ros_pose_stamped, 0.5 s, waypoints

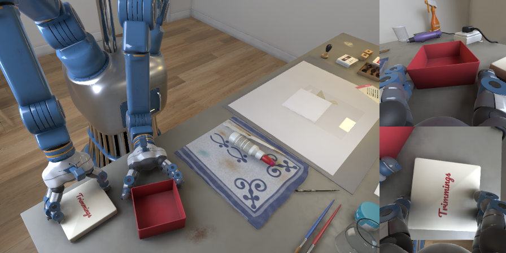R 469 -374 29, 45 -4 -89, 1 -100 5, 104, tips 0 -62 116, 16 59 118, -15 71 117. L 554 -221 27, 89 -42 -17, -44 -90 -7, 113, tips 0 70 116, 15 -68 118, -15 -64 117. Camera 855 -430 593, -49 53 -69, 68 73 8
right_pose: {position: {x: 0.4694, y: -0.3744, z: 0.0287}, orientation: {x: 0.972, y: 0.009, z: 0.233, w: 0.024}}
right_gripper: {position: 0.1043}
right_thumb: {thumb_x: 0.0000, thumb_y: -0.0618, thumb_z: 0.1164}
right_index: {index_x: 0.0160, index_y: 0.0592, index_z: 0.1180}
right_middle: {middle_x: -0.0152, middle_y: 0.0710, middle_z: 0.1167}
left_pose: {position: {x: 0.5544, y: -0.2209, z: 0.0273}, orientation: {x: 0.740, y: -0.193, z: 0.634, w: 0.120}}
left_gripper: {position: 0.1133}
left_thumb: {thumb_x: 0.0000, thumb_y: 0.0701, thumb_z: 0.1162}
left_index: {index_x: 0.0153, index_y: -0.0680, index_z: 0.1182}
left_middle: {middle_x: -0.0154, middle_y: -0.0636, middle_z: 0.1173}

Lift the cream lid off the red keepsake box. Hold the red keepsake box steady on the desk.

right_pose: {position: {x: 0.4695, y: -0.3744, z: 0.0290}, orientation: {x: 0.972, y: 0.009, z: 0.233, w: 0.024}}
right_gripper: {position: 0.1062}
right_thumb: {thumb_x: 0.0000, thumb_y: -0.0628, thumb_z: 0.1164}
right_index: {index_x: 0.0160, index_y: 0.0603, index_z: 0.1179}
right_middle: {middle_x: -0.0152, middle_y: 0.0729, middle_z: 0.1164}
left_pose: {position: {x: 0.5545, y: -0.2209, z: 0.0273}, orientation: {x: 0.740, y: -0.193, z: 0.634, w: 0.120}}
left_gripper: {position: 0.1146}
left_thumb: {thumb_x: 0.0000, thumb_y: 0.0811, thumb_z: 0.1092}
left_index: {index_x: 0.0153, index_y: -0.0790, index_z: 0.1122}
left_middle: {middle_x: -0.0154, middle_y: -0.0796, middle_z: 0.1113}
